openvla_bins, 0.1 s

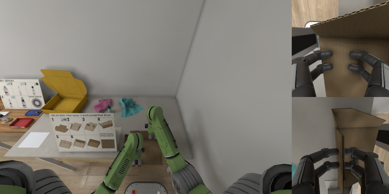R 46 267 693, 0 71 70, -1 70 -71, 0, tips 18 -10 127, 18 6 125, -18 6 125, -18 -10 125. L -57 425 690, 0 75 67, 0 -67 75, 36, tips 19 27 127, 18 -25 129, -18 -25 129, -18 26 128. Base. Camera 783, 0 -72 -70

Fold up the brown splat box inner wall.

128 125 131 128 128 128 3 128 127 128 128 130 129 128 130 129 128 126 128 128 128 128 128 128 128 85 128 128 128 128 128 128 128 128 128 128 128 128 128 128 128
